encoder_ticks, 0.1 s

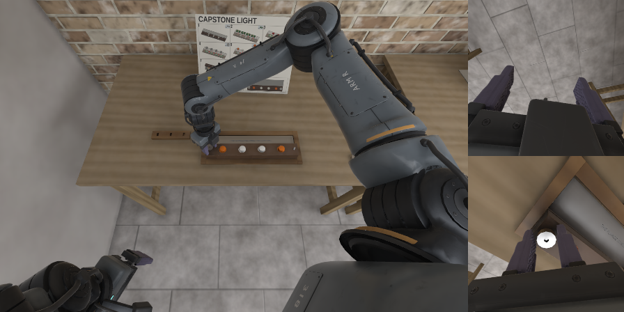R joints 98 41 -125 92 -60 5 -37, 508 -290 895, 0 -1 -100, -4 -100 1, 34. L joints 140 21 -132 134 -45 21 -155, 340 121 1077, 0 0 -100, 20 -98 0, 94. Torso joints 455. Base. Head -52 63. Camera 199 -50 1568, 28 -36 -89, -79 -62 0
3167,2509,625,3098,1360,2101,1632,34,3645,2288,545,3575,1538,2290,288,94,455,0,0,2048,1457,2765

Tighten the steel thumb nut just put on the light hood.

3174,2505,610,3098,1370,2108,1345,34,3645,2288,545,3575,1539,2289,288,94,455,0,0,2048,1459,2765
